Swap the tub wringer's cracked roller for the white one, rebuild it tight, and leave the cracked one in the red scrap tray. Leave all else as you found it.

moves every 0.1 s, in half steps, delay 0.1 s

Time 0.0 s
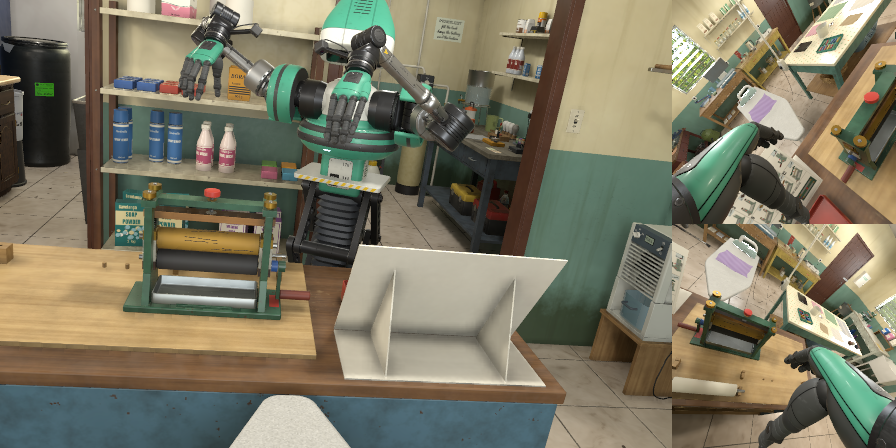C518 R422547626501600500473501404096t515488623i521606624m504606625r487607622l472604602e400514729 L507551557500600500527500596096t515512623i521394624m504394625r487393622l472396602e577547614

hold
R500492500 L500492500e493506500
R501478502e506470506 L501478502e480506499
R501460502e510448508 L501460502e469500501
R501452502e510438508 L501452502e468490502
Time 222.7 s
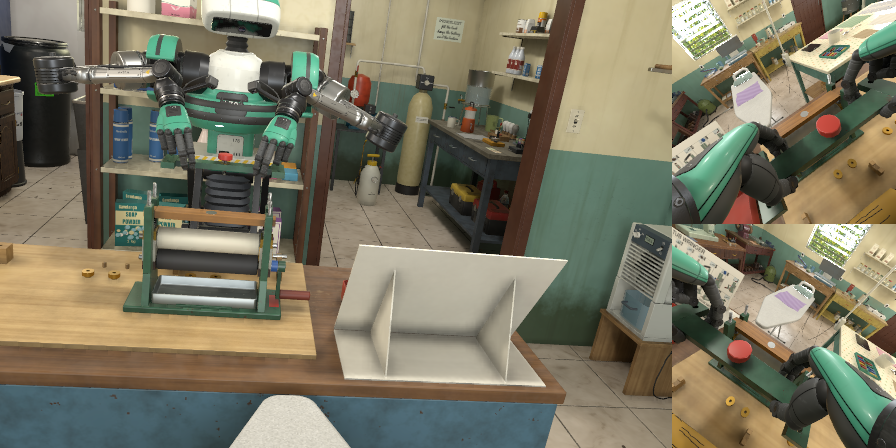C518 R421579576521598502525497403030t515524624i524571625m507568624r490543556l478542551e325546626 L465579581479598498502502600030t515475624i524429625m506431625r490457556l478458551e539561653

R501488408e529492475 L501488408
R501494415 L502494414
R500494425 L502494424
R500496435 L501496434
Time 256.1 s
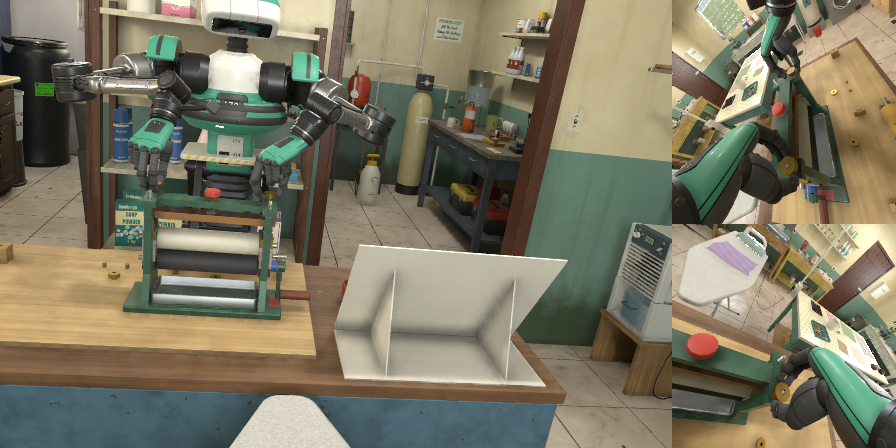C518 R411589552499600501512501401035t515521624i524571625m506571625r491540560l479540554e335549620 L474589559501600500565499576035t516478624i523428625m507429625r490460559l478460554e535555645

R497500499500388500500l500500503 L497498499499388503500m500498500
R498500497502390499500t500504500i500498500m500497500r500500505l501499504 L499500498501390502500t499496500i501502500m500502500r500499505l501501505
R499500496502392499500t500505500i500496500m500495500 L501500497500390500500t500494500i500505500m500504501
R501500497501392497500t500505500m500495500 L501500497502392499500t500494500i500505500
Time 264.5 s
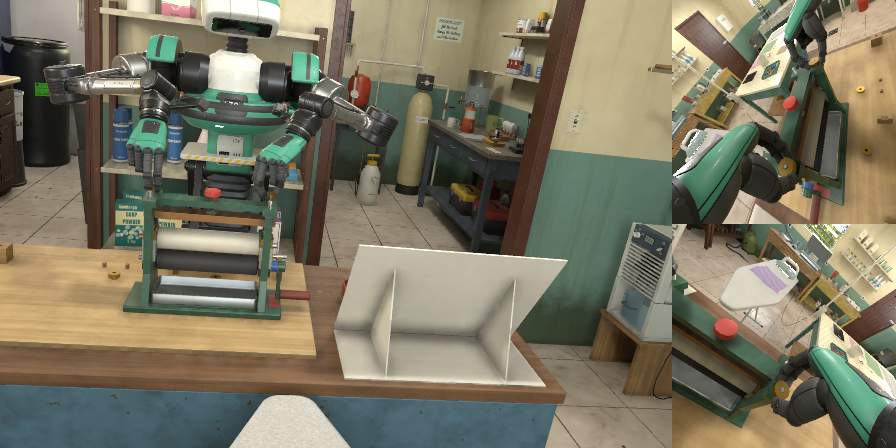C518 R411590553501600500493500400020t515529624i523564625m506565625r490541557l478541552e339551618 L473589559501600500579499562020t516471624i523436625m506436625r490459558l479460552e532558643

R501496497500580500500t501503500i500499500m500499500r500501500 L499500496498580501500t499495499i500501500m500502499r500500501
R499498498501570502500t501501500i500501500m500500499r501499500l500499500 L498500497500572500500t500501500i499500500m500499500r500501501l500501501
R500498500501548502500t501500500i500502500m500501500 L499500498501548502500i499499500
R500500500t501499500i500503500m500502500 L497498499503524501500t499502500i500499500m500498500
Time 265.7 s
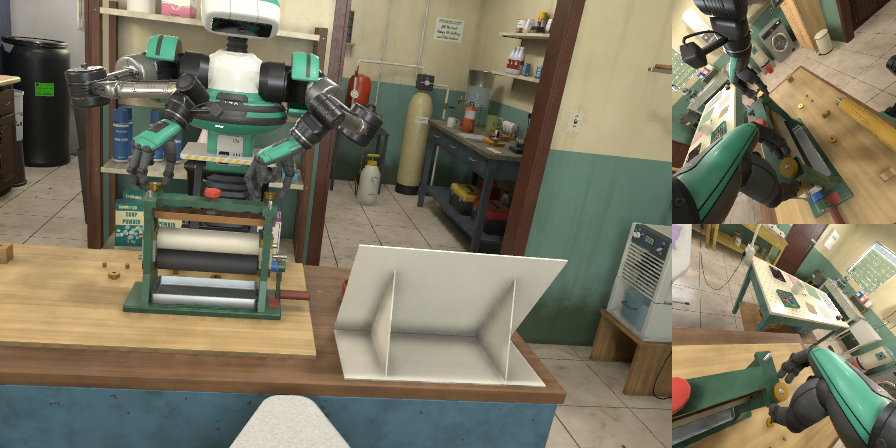C518 R411589552500600500439500420038t515520624i523573625m506573625r490540562l479539558e351550613 L473589559500600500600500509037t515479624i524428625m507427625r491460563l478461557e522556635

R501500502r500500502 Ll501500502
Rr500500502 Lr499500502
Rr500500502
R500498500500490500500 L500500500500490500500
R500498500500468500500 L501500502500466500500
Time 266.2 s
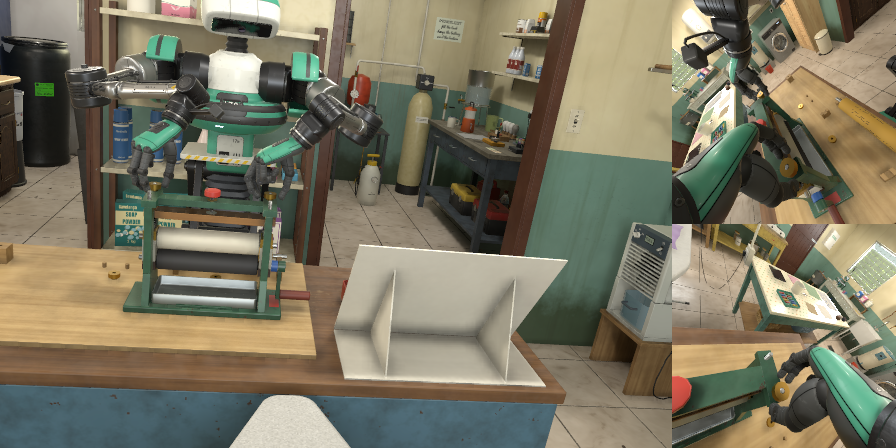C518 R411589552500600500441500419037t515521624i523573625m506573625r490540566l478539560e351550613 L473589559500600500599500511038t515479624i524427625m507427625r490460566l479461559e522556635

R498500501500438500500e447494519 L501500502500438500500
R499500503501410502500 L499498503500410500500
R498498504501392502500 L499498503498392501500e558496550
R497498502500384500500 L498498504498386501500
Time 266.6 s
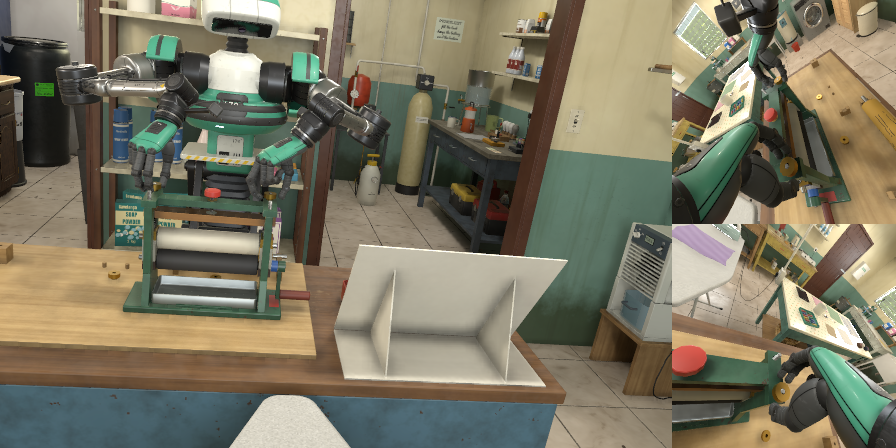C518 R411590552499600500482500402037t515521624i523573625m506573625r490540566l478539560e338550618 L474589559501600501585499553038t515479624i524427625m507427625r490460566l479461559e532558643

R497498499502386499500 L498498501498386501500
R499500498502388499500e460498527 L497498499500388500500
R498500497501390497500t500502500i500497500m500498500 L499500498500390500500t500497500i500502500m500502500
R498500497499392498500t500504500i500495500m500495500 L499500498500392500500t500495500i500504500m500504500
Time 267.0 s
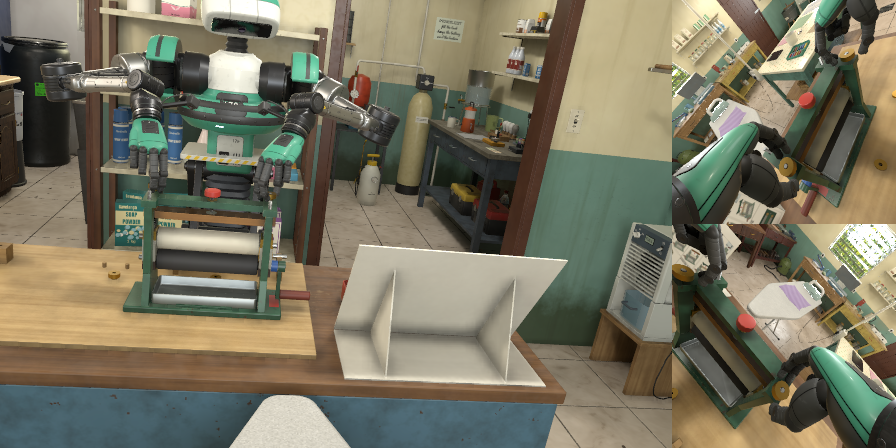C518 R411590553499600501557501418037t515521624i523573625m506573625r490540566l478539560e330549623 L473589559500600500523500597037t515479624i524427625m507427625r490460566l479461559e534556645

R499500498502394499500 L499500498500392500500t500495500i500505500m500504500
R502500499502400499500t500504500i500495500m500495500 L499500498500398500500t500496500m500504500
R502500499502410499500i500496500m500495500 L499500498502408499500t500496500i500503500m500504500e439498452
R500500500500420500500t500503500 L500500500502420499500t500499500i500503500m500504500
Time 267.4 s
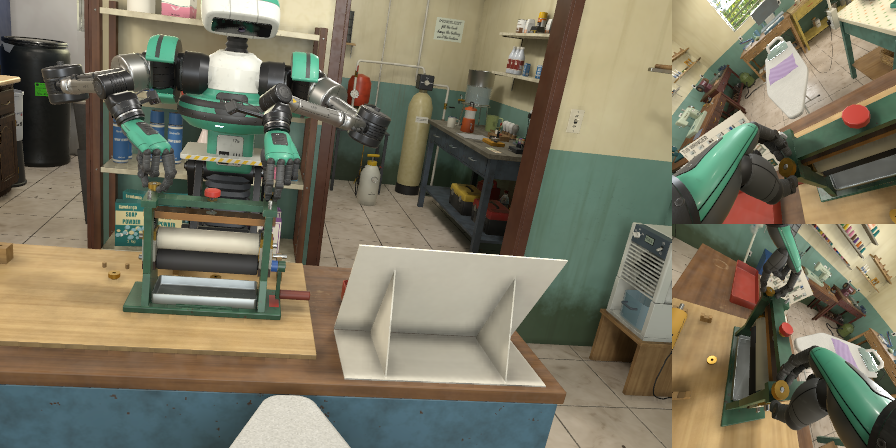C518 R410589552500600500597501474026t515525624i523566625m506567625r490540566l478539560e337552619 L473589559499600499454500589027t515474625i524432625m507432625r490460566l479461559e524557636

R501498502500432500500t500503500i500499500 L501500502503432498500t500501500i500503501
R501498502500474500500t500503499i500497499m500498499 L501500502503474498500t500495499i499500500m500501500
R500498500500524500500t500510497i499493498m500495498r500500497l501500498 L499500503502524499500t501486497i499504499m499505498r500499498l500500498
R498500501500570500500e444494528 L499498503502570499500t502479494i499507498m499508497r500500497
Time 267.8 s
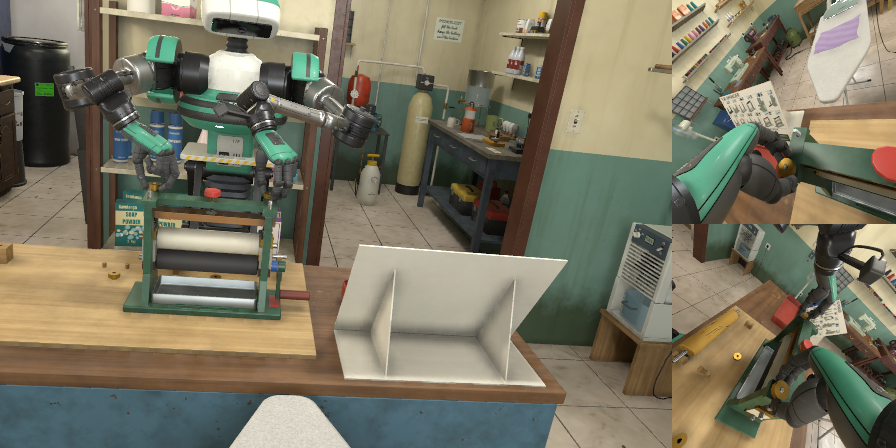C518 R411590552500600500600500501020t515528624i524565625m506563624r490540565l479539559e341552617 L473589559500600500432500573021t515472624i523435625m506435625r490460565l479461559e519557633

R499498503499598498500t501510498r500500497l501500497 L502498503500598500500t501480494i500507498m500508497l501500497
R501498502499610498500t502511497i499493498m500495498r500500497 L503498501500610500500i500506498m500509496r500500497e573490555
R501498502499610498500t503513497i499492498m500494498l500500498 L503498501500612500500t499485495m500509497r500500497l501499498
R503498501499610498500t503515495i499490497m500493497r500500497l500500498e485498510 L502498499500610500500t498486496i499504499m500508498r500500497l500500498
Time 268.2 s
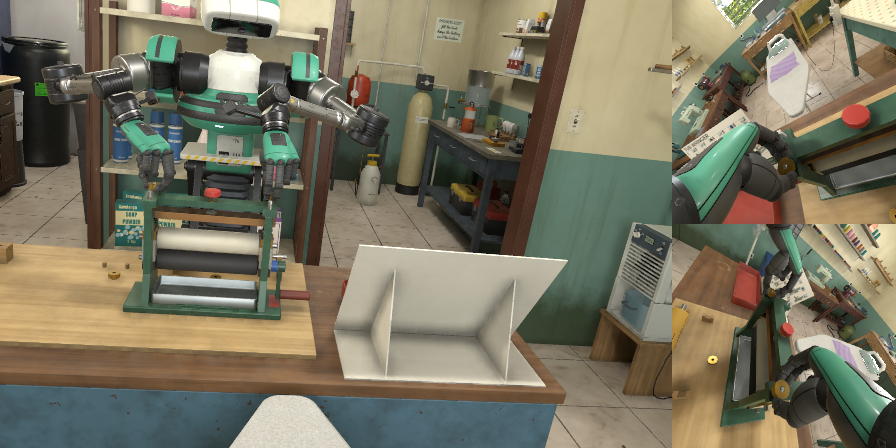C518 R410590552499600501577501437019t514530623i524564625m506563624r490540561l479539556e330550623 L473589559501600501495499600018t517469624i524437624m506435625r490460562l479460556e532556642

R503496501499612498500i499491497l500500498 L503498498498612501500t498487496i499503499m500507498r500500497l500500498
R503496501497614499500t503515496i498490497m499492497r500501497l500501498 L503498498498614501500t498489497i499502500m500506498r500499497l500500498
R503496501497614499500i498491498l500501498 L503498498499614503500t497490497i500501499m500504498r500499497l500499498
R504496499497610499500t504514497r500501498l500501498 L502498496499610503500t497493498i500501500m500503499l500499498
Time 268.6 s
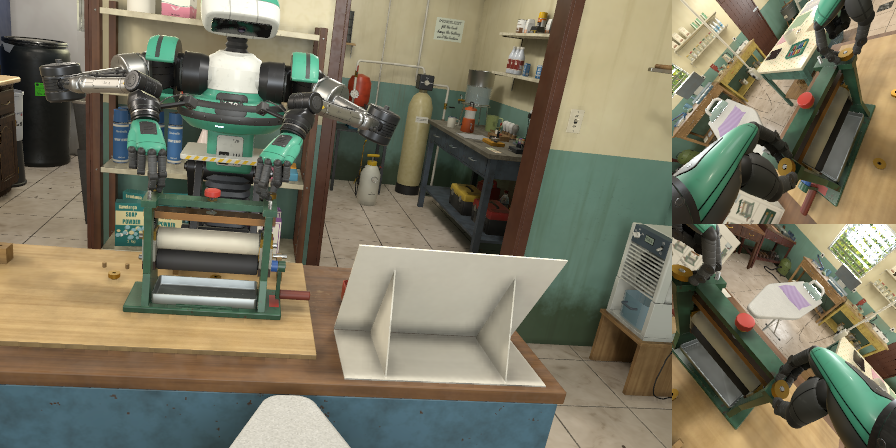C518 R410590553500600501521501402018t514530623i524564625m506563624r490541558l479540553e334551620 L473589560502600501558499582019t517470624i523437625m506436625r490460559l478460553e534556645

R503496498497598499500t504512497i499491498m500494498r500501498l500501498e566490462 L502498496498600504500t496494498r500499499
R503496498498586501500t502508498i499495499m500496499r500501499l500500499 L499498496499588503500t498496499i500501500m500502499
R502496499500576500500t500502500i500499500m500499500r500500501l500500501 L499498496498576501500t500499500m500501500r500500501l500500501
R503496498500552500500t500500499i500501500m500501500 L499498496498552501500t500501500i500499500m500499500
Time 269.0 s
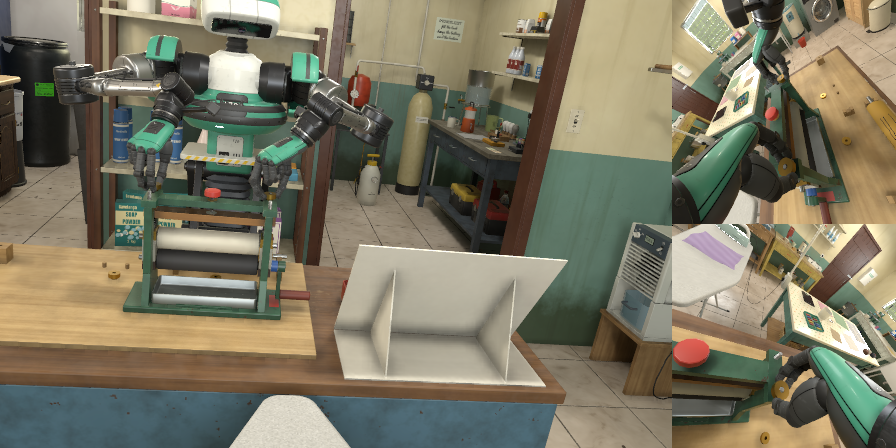C518 R410590553501600500452500412020t513528624i524564626m506563625r490542557l478541552e346550614 L473589560500600500597500524021t518472625i524437625m506435625r490459557l478459552e526557638

R502496499501502502500t501499499i500502499m500502499r500499501 L499498496500502500500i500498500m500498500
R502498499499450503500t501499499i500503499m500502499 L499498498501452502500t498501500i500498500m500497500
R498498501499412503500t501499500i500504500m500502500e429492531 L499498503500412500500t498501500i500497500m500497500e556500547
R498500501501392502500t501495500i500507500m500507500r500500502l501499502 L498498504500392500500t498506500i500493500m500494500r500500502l500500501
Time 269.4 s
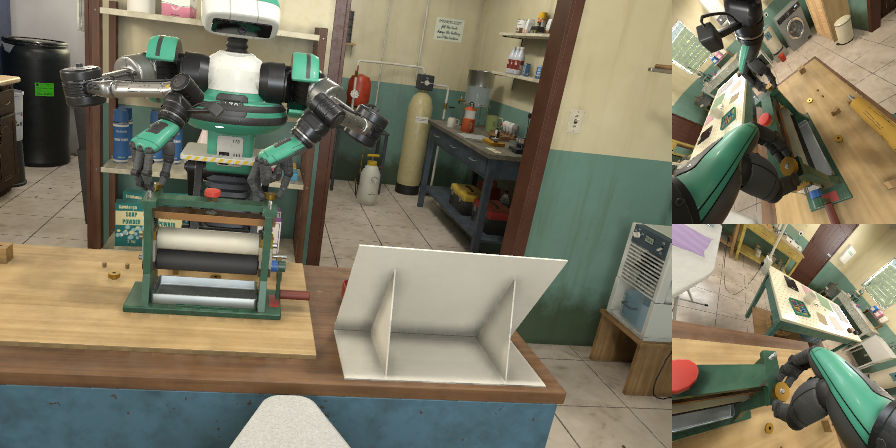C518 R411590552500600500473500404025t514526623i524567625m506566624r490541558l478541553e342550616 L474589559501600500589499545026t517474625i524433625m506432625r490459558l478459553e530557641

R497498502500384500500t501494501m500507501r500500504l501498503 L497498502500386500500i500492500r500500504l500500503
R498500501500384500500t501496500l500499502 L496500501499386503500i500496500l501502505e515510519
R497500499500388500500t501499500l500500502 L497500499499388503500t499502499r500500504
R498500497502390499500t501504500i500498500m501497500r500500505l500500504 L499500498498390501500t499495499i500502500m500503500r500501505l501501504
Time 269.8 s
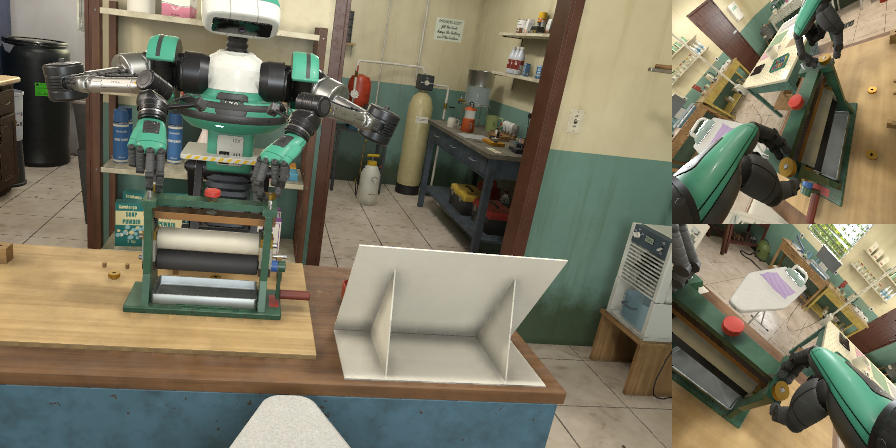C518 R411589553499600500540501408036t514521624i524573625m506572625r490541562l478539555e331550623 L473589559500600500541500591037t516479625i524427625m506428625r490459562l478461557e535557646

R499502498502392499500i500496501m501495500 L501498497500392500500t499494500i500504500m500505500
R501500497501392497500t500504501m500495500 L502498499502392499500t499496500r500500502l500500501
R502500499501400497500t500503500i500495500m500495500 L500500500502398499500t500497500i500504500m500505500
R502500499502410499500t500504500i500495499 L500500500502408499500t500496500i500504500m500504500
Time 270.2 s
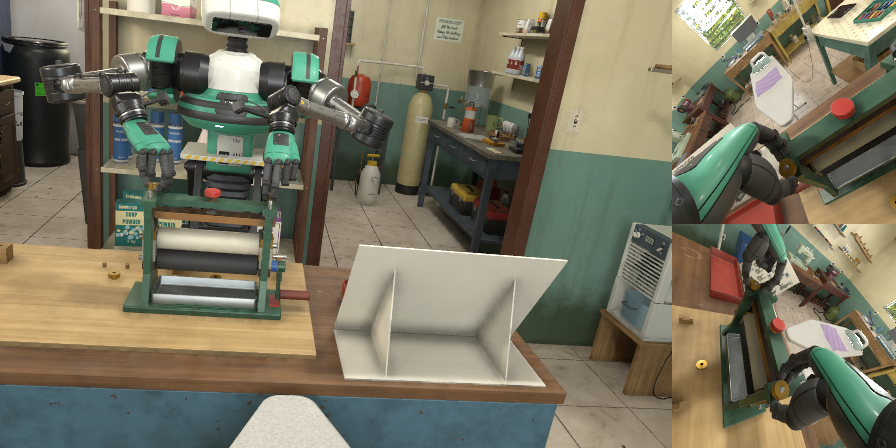C518 R411589552499600500591501460028t515525624i524569626m506567625r490540566l478539559e334552621 L473589559499600500469500595028t515474624i524431625m506432625r490460566l479461560e526559639

R501500502500422500500t500501500i500498500m500499500 L500502500502420499500
R501500502500432500500t500506499i499496499m500497499r500500499l501500499 L501500502503432498500t500499500i500499500m500501500e445496465
R501500502500472500500t501513496i499493498m500494497r500500497l501500497 L499500503503474498500t502492498i500502500m500504499r500500498l500500499
R500500500500524500500t501519494i499491497m499491496e478494510 L498500501502524499500t502484495i499506498m499507497r500500497l501500497
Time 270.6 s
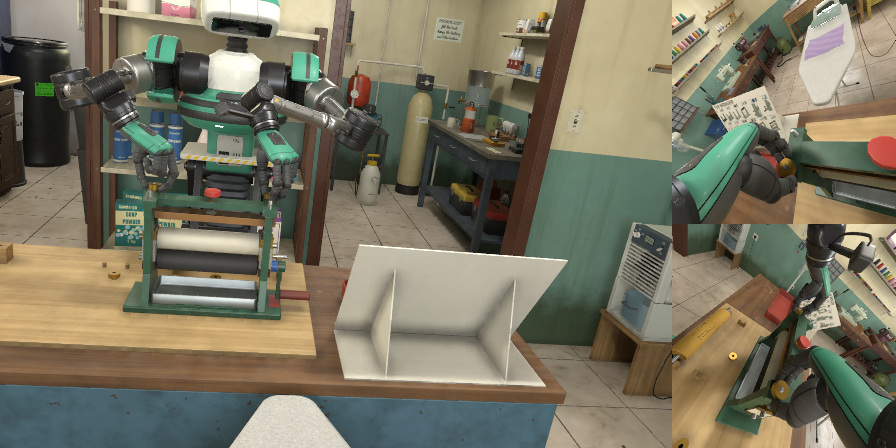C518 R411589552500600500600500509022t516528624i524565625m506564625r491541566l479539559e343553616 L473589559500600499426500567024t514473624i524433625m506435625r490460566l479461560e517559632

R500498500500572500500m499493497r500500497l500500497 L500500500502570499500t503481494i499508498m499509496r500500497
R500498500500598500500i499492498m499492497r499500497 L501500502500596500500r500500497l501499497
R500498500499608498500t501515496l500500498 L502500499500608500500t501482495i499507499m500510497r500500497e572492553
R502496499499610498500t502517495r500500497l501501498 L502500499500612500500i499507498r500500497l500500498
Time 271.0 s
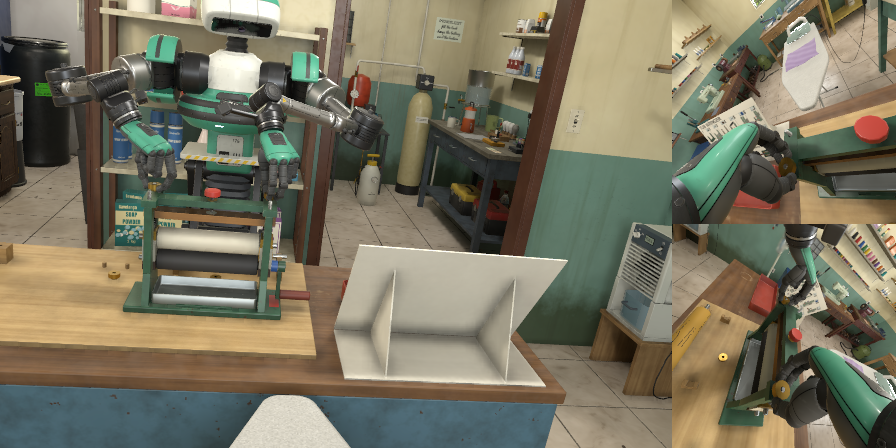C518 R411590553499600501592501461019t515529624i524564625m506564625r490540561l479539555e332551622 L473589559500600500466500594020t516470624i524435625m505436625r490460562l479460556e529558640

R502498499499610498500l501501498e485498510 L500498500500612500500r500500497l500500498
R502498499499612498500t502516495m500492497r500501497l500501498 L500500500500612500500t499484495i499506498m501508497l500500498
R501496497499614498500t501514496i499494499m500493498l500500498 L501500497501614502500t498487496i499504499m501506497r500499497l500499498
R501496497499614498500t501513497r500501498l500501498 L501500497501614502500t498489497m501506498l500499498
